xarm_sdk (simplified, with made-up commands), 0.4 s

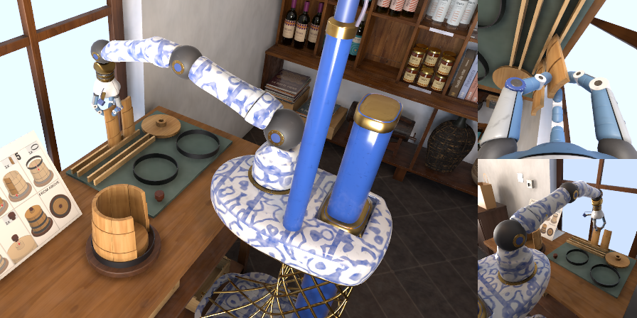R 733 -50 171, 11 -14 -98, 99 0 11, 24, tips 0 -19 147, 18 11 146, -18 11 146. Base. Camera -247 978 1049, 32 -73 -61, -88 -47 10
arm.set_servo_cartesian([732.8, -49.5, 170.8, 173.5, 8.1, 88.9])
arm.set_gripper_position(146)
arm.move_thumb(0.0, -19.0, 146.7)
arm.move_index(18.1, 10.5, 146.4)
arm.move_middle(-17.7, 10.6, 146.5)
base.move(0.0, 0.0, 0.0)

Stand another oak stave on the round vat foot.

arm.set_servo_cartesian([732.0, -49.6, 169.9, 173.5, 8.1, 88.9])
arm.set_gripper_position(88)
arm.move_thumb(0.0, -18.3, 146.9)
arm.move_index(12.0, 6.9, 146.6)
arm.move_middle(-11.4, 6.4, 146.8)
base.move(-0.1, 0.0, 0.0)
